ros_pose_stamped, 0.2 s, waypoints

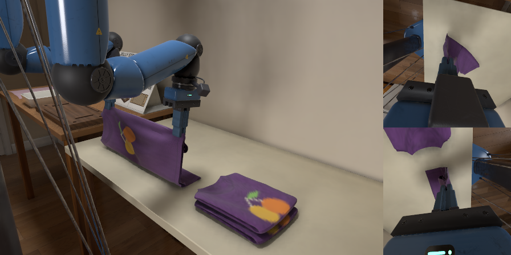R 333 -158 927, -13 1 -99, -99 2 13, 4. L 337 217 925, -13 0 -99, 99 -2 -13, 4. Base. Camera -163 -684 1199, 68 65 -34, 70 -72 1
right_pose: {position: {x: 0.3330, y: -0.1585, z: 0.9270}, orientation: {x: 0.700, y: -0.711, z: -0.048, w: 0.044}}
right_gripper: {position: 0.0039}
left_pose: {position: {x: 0.3367, y: 0.2166, z: 0.9254}, orientation: {x: -0.711, y: -0.700, z: 0.048, w: 0.045}}
left_gripper: {position: 0.0036}
base: {forward: 0.0000, left: 0.0000, turn_left: 0.000}

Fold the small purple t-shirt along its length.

right_pose: {position: {x: 0.3601, y: -0.1590, z: 0.9225}, orientation: {x: 0.700, y: -0.712, z: -0.043, w: 0.043}}
right_gripper: {position: 0.0044}
left_pose: {position: {x: 0.3640, y: 0.2160, z: 0.9214}, orientation: {x: -0.712, y: -0.700, z: 0.042, w: 0.043}}
left_gripper: {position: 0.0037}
base: {forward: -0.0001, left: -0.0001, turn_left: 0.000}
